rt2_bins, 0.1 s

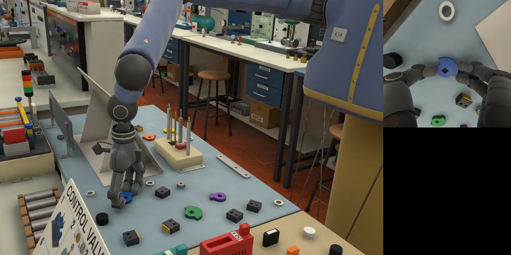R 917 -45 5, 0 0 -100, -68 -73 0, 39, tips 0 -32 159, 15 30 160, -15 30 160. Base. Camera 1208 801 567, -47 -80 -37, -87 49 3

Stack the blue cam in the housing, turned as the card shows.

0 127 128 131 128 128 127 217 128 129 128 128 128 128 128 128 128 128 128 128
